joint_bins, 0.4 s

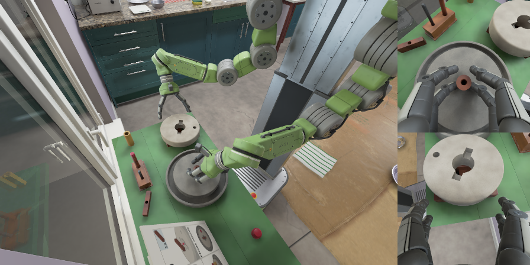R joints 45 -16 57 64 106 -159 59, 409 -345 54, 20 54 -82, 94 -35 0, 126, tips 18 -74 147, 18 74 147, -18 74 147, -18 -74 147. L joints -13 -21 76 46 57 -94 65, 536 -29 73, 25 -54 -80, -91 -41 0, 20, tips 18 18 147, 18 -18 147, -18 -18 146, -18 18 146. Torso joints 690. Base. Camera 749 223 672, -43 -48 -76, -76 65 1

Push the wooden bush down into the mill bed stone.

128 128 128 128 128 128 128 255 128 128 128 128 128 128 128 128 128 128 128 128 127 127 132 128 129 125 132 40 128 128 128 128 128 128 128 128 129 128 126 128 128 128 128 128
